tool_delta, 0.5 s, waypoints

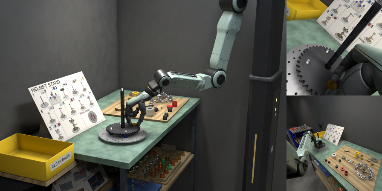R -46 696 1967, -5 100 -8, -99 -4 14, 9, tips 20 36 148, 21 76 150, 8 52 87, -13 48 77. Camera 763, 0 27 96, 100 0 0

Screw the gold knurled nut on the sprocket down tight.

R500499500494496577491t503524492i504478492m500500493r500501494
